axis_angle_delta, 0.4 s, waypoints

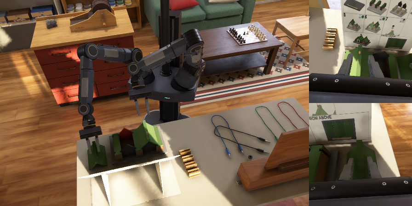R 693 -209 66, 67 40 -63, 51 -86 0, 31. L 521 21 238, 64 34 -69, 48 -88 0, 36. Base. Camera 1318 341 1148, -68 -22 -70, -27 96 -4

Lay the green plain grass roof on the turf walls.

right position: 0.0 0.0 0.0; rotation: 0.34 -0.91 -0.22 0.3; gripper: 0.0
left position: 0.0 0.0 0.0; rotation: 0.48 -0.18 -0.86 0.7
base: 0.0 -0.1 0.0
